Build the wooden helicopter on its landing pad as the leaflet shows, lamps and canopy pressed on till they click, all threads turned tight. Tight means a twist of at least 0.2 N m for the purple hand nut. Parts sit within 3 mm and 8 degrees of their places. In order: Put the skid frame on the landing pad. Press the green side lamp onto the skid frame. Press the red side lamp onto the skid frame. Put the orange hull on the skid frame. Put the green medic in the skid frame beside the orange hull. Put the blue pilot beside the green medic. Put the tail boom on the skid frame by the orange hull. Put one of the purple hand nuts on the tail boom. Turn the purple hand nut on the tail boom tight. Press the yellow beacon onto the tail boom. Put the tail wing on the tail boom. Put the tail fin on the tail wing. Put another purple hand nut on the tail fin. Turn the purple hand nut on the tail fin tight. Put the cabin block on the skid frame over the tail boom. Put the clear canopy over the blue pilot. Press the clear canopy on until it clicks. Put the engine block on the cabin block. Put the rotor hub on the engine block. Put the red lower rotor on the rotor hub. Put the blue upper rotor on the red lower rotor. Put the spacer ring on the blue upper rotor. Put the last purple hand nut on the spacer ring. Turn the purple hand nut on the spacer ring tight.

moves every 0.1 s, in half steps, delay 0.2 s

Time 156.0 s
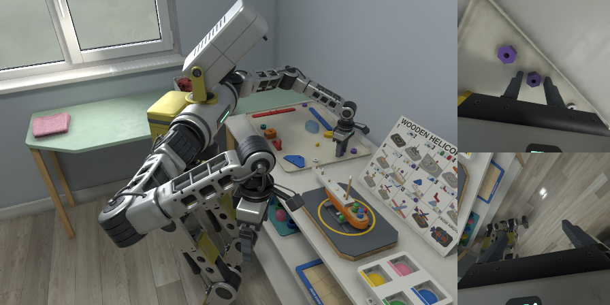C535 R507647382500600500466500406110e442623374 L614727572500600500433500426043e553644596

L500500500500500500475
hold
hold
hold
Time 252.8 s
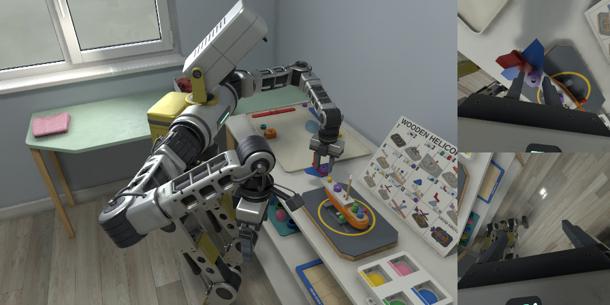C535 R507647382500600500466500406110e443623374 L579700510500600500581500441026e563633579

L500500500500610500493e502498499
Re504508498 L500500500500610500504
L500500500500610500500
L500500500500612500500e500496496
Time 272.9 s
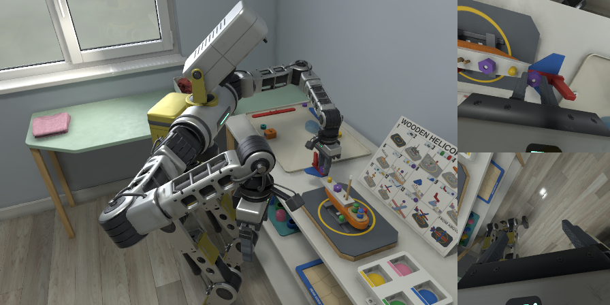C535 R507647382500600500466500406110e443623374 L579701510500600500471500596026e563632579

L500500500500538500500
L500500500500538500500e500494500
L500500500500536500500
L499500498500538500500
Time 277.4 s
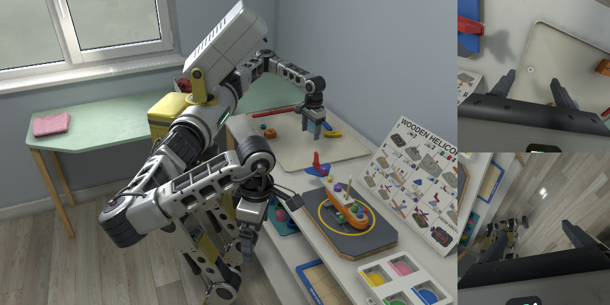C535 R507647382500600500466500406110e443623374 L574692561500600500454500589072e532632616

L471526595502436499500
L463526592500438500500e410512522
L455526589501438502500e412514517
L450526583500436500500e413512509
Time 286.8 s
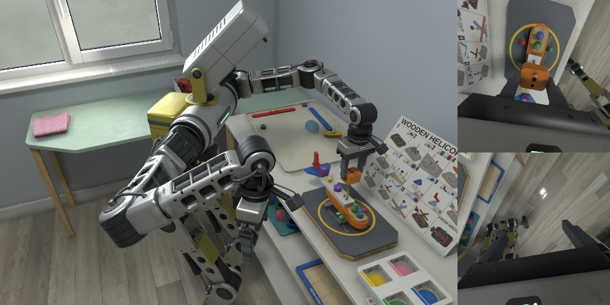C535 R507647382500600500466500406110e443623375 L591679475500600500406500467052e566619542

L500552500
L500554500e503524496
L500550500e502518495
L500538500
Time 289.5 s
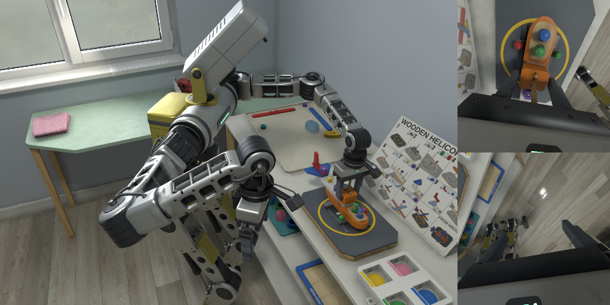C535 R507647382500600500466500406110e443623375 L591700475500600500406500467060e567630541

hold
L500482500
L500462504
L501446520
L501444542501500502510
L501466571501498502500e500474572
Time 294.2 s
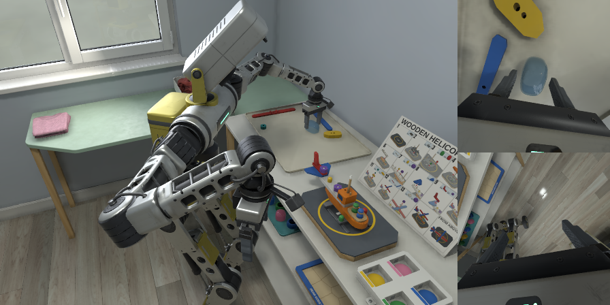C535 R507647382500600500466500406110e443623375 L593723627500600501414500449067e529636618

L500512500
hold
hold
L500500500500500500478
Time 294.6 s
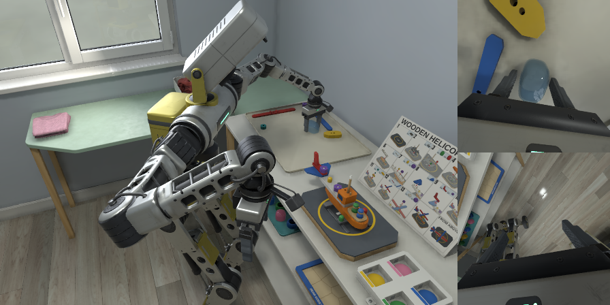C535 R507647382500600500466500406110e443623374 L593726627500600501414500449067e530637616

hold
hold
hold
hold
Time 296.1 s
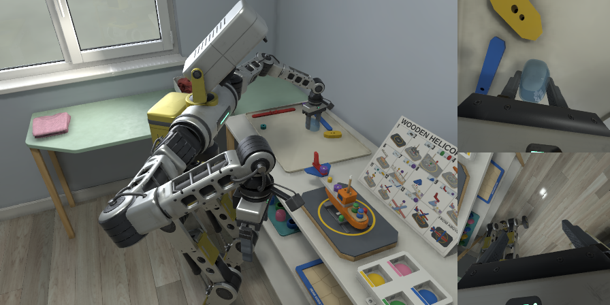C535 R507647382500600500466500406110e443623374 L593721625500600501414501449050e529636617

L500458402499504503500
L502462396499504503500
L502464396500504500500
L502464396500504500500
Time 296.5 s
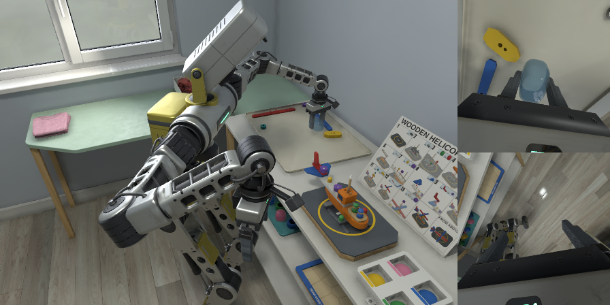C535 R507647382500600500466500406110e443623374 L593711607500600501413500451050e526635619

L502462396498504501500
L502462396498504501500
Re498500501 L502464396498504501500e541486475
L502464396500504500500
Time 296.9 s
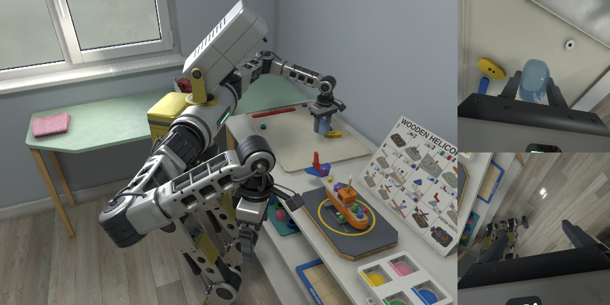C535 R507647382500600500466500406110e443623374 L594703584500600501412500453050e530634617

L502462396500504500500
L502464396498504501500
L502462396498504501500
L502462396500504500500
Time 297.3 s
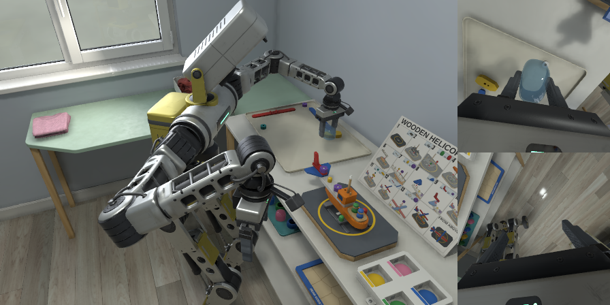C535 R507647382500600500466500406110e442623375 L594695562500600501410500456050e540632610

L502462396500504500500e553478440
L502464396500504500500
L502464396500504500500
L502464396498504501500
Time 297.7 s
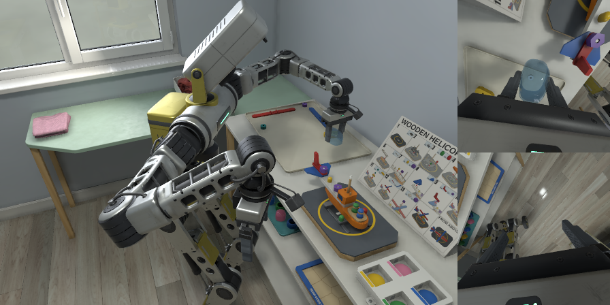C535 R507647382500600500466500406110e443623375 L595687540500600501409500458050e551628599

L502464396498504501500
L503466394499504498500e536478415
L503470394499504498500e532480411
L503476394e525482407
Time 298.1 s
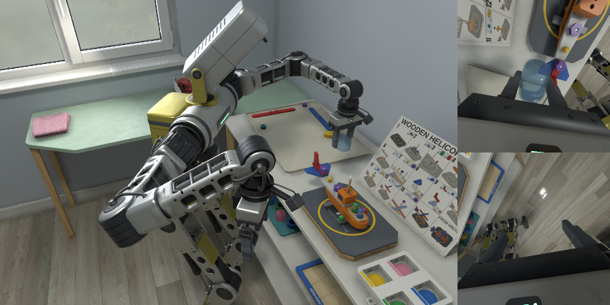C535 R507647382500600500466500406110e443623375 L595680518499600500408499461050e561625583

L500484393500504500500
L501486390500504500500
L501490390500504500500
L502494392499504498500
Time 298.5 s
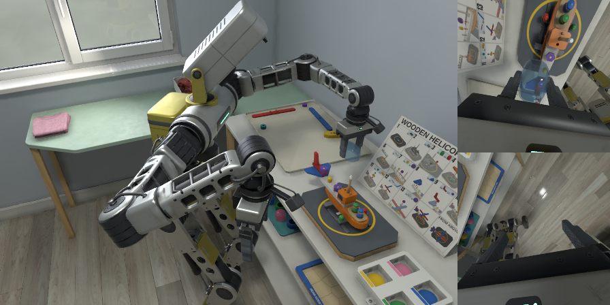C535 R507647382500600500466500406110e443623375 L596675495499600501407500464050e566621563

L503498394497504499500e491498391
L502504401497504499500
L502512414
L501532439
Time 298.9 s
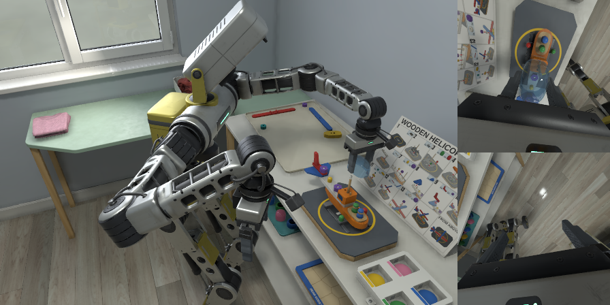C535 R507647382500600500466500406110e443623375 L596674472499600500406499466050e566621540

L501548462
L503560483
L502566495
L500566500
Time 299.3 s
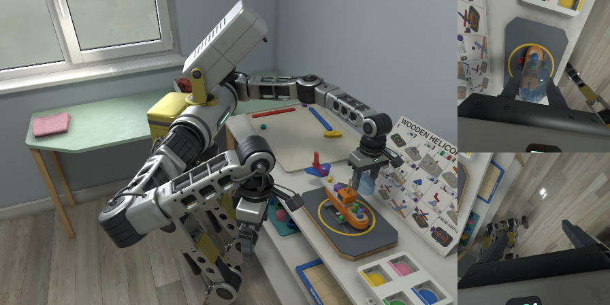C535 R507647382500600500466500406110e442623375 L596681460500600500406500467050e563625524

L500562500
L500548500
L500532500
L500516500500502500500
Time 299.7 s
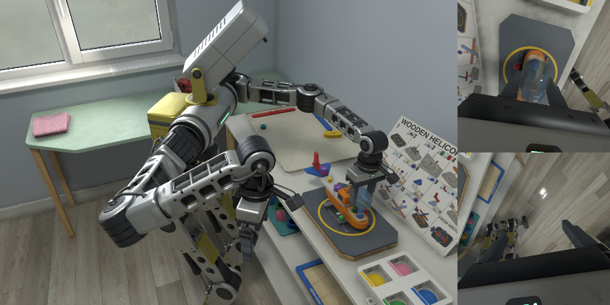C535 R507647382500600500466500406110e442623375 L596695460500600500406500467050e563633523

hold
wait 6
L500502500
L500506500e500496496
L500510500
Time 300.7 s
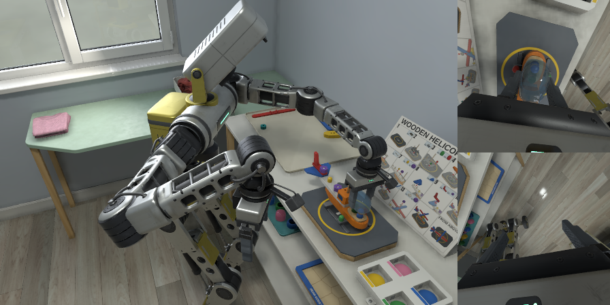C535 R507647382500600500466500406110e442623375 L596698460500600500405500468050e562635523

L500512500
L500514500
L500512500
L500510500
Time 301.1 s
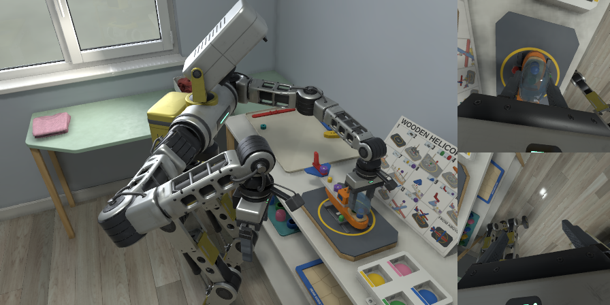C535 R507647382500600500466500406110e442623374 L596700460500600500405500468050e562635522

L500510500
L500512500
L500512500
L500512500
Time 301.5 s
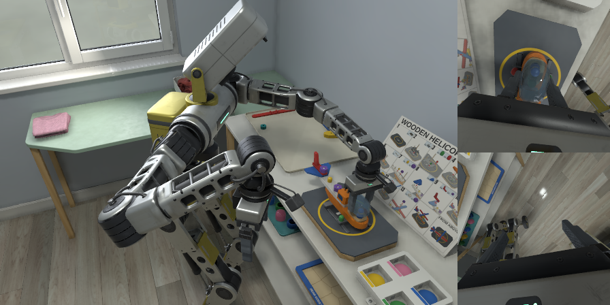C535 R507647382500600500466500406110e442623375 L596702460500600500405500468050e562637522

L500512500
L500512500
L500510500
L500510500
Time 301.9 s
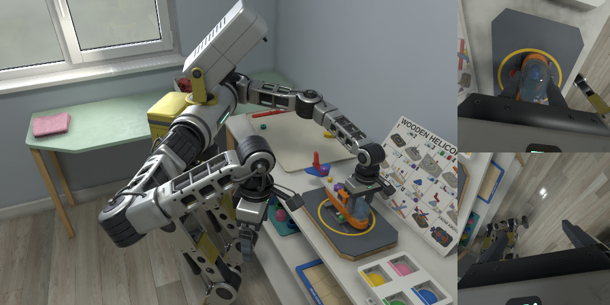C535 R507647382500600500466500406110e442623375 L596705460500600500405500468050e562638522

L500512500
L500510500
L500510500
L500512500
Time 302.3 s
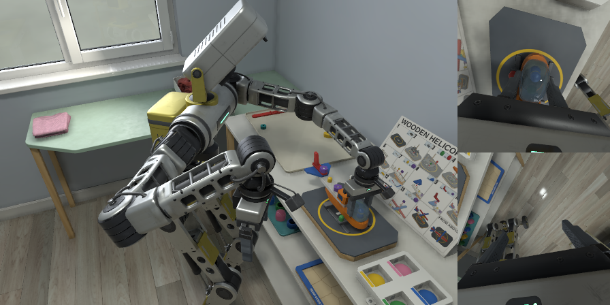C535 R507647382500600500466500406110e442623375 L596707460500600500405500468050e562639522

L500500500
hold
hold
hold
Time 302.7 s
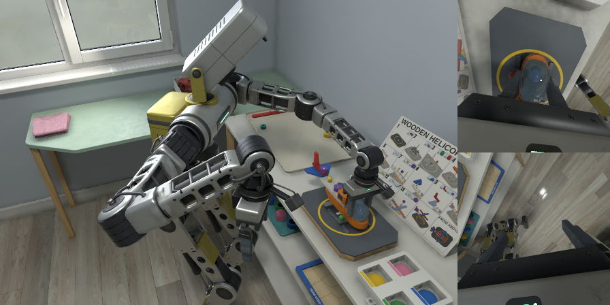C535 R507647382500600500466500406110e442623375 L596707460500600500405500468050e562639522

hold
L500500500
hold
L499500503
L497500504
L496500502
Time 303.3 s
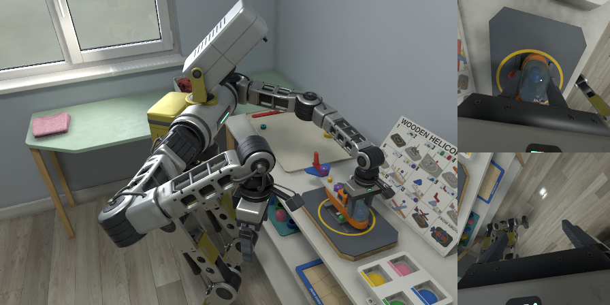C535 R507647382500600500466500406110e442623374 L596707460500600500405500468050e562640522

L496502500
L496502497
hold
L499500498
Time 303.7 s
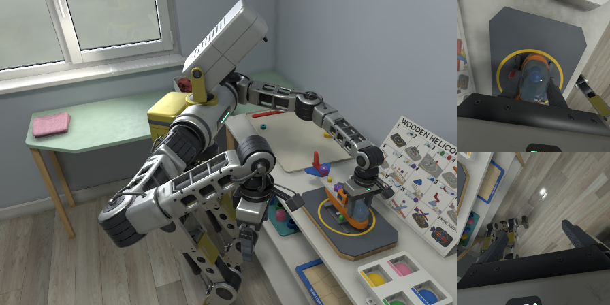C535 R507647382500600500466500406110e442623375 L596707460500600500405500467050e562639522

L501500497
L502502499
L503502501
L502500504
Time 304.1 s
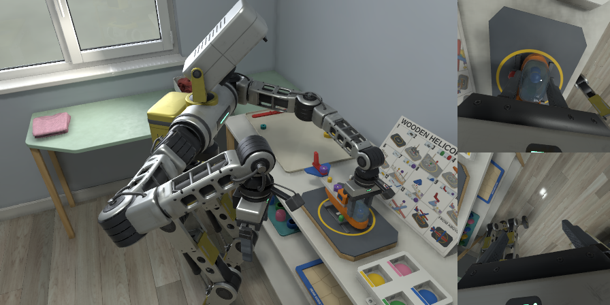C535 R507647382500600500466500406110e442623375 L596707460500600500405500468050e561640521

L500500504
L498500501
hold
hold
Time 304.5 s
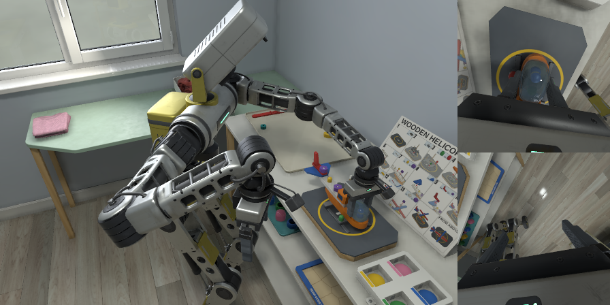C535 R507647382500600500466500406110e442623375 L596707460500600500405500468050e562640522

L498502501
L498504501
L498506501
L498508501
L498506501
L498508501
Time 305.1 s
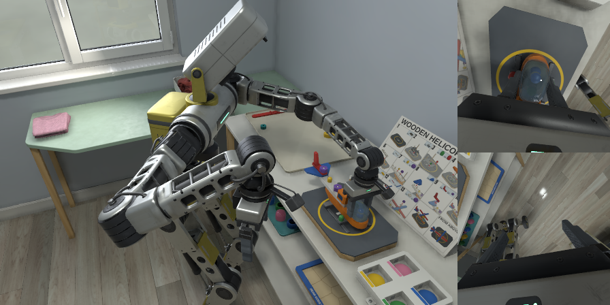C535 R507647382500600500466500406110e442623375 L596708460500600500405500468050e562640522

L498510501
L500500500
hold
hold
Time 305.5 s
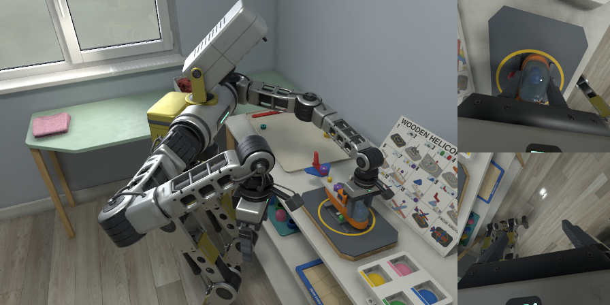C535 R507647382500600500466500406110e442623375 L596708460500600500405500468050e562640522

hold
hold
hold
L498500501500500500511
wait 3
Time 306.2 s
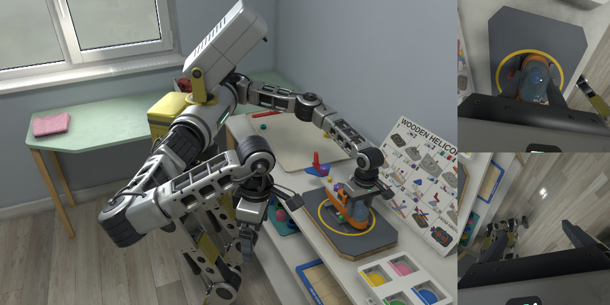C535 R507647382500600500466500406110e442623375 L596708460500600500405500468055e562640522

L500498500
L500486500
L500470500
L500456500
L500450500
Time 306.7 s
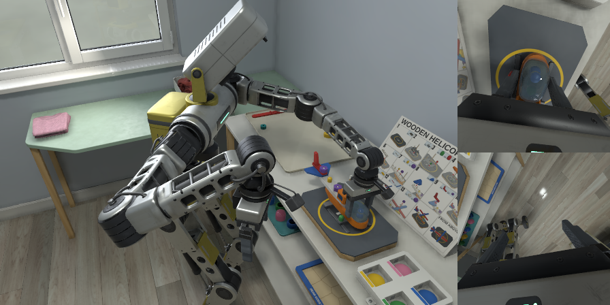C535 R507647382500600500466500406110e442623375 L596707460500600500405500468061e562640522

L500458500
L500472500500500500460
L501488502502500499460
L500498500502500499460
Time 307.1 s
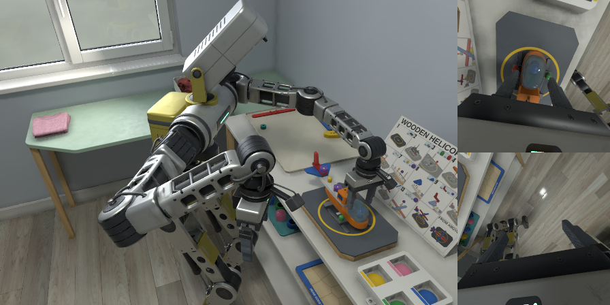C535 R507647382500600500466500406110e442623375 L596698460500600500405500468061e563635523

L502502499500500500500
hold
L500502500500500500463
hold
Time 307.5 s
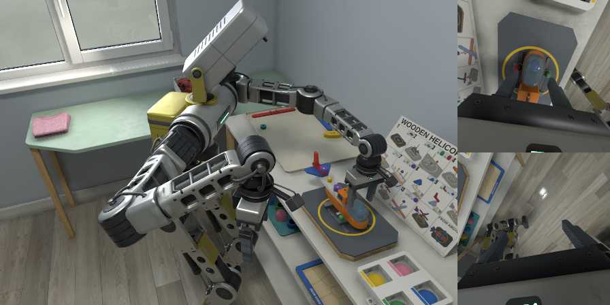C535 R507647382500600500466500406110e442623375 L596696460500600500405500468052e563634523

hold
hold
L500502500
L500506500
L500510500
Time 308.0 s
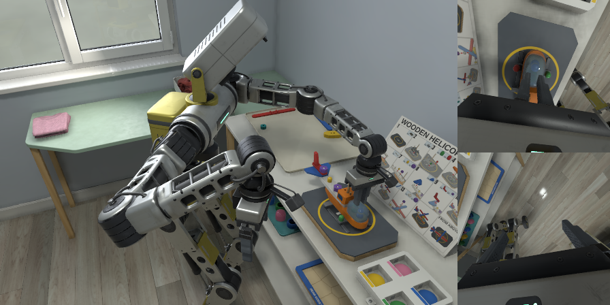C535 R507647382500600500466500406110e442623375 L596696460500600500405500468015e563635523

L500512500
L500512500
L500516500
L500520500
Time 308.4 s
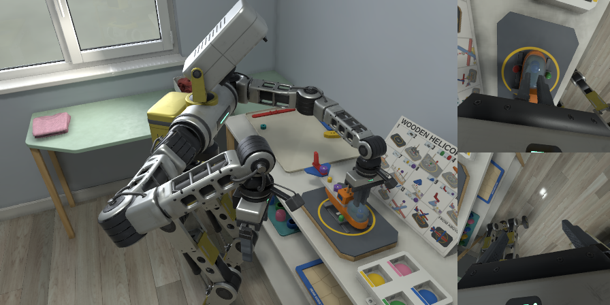C535 R507647382500600500466500406110e442623375 L596698460500600500405500468015e562635523

L500524500
L500528500
L500532500
L499538503
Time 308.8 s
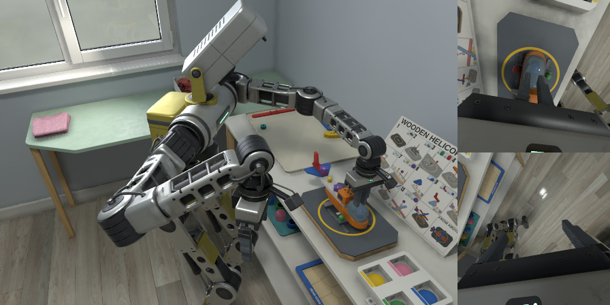C535 R507647382500600500466500406110e442623375 L596698460501600500405501468015e562636523

L499540503
L500544500
L500550500
L504504498
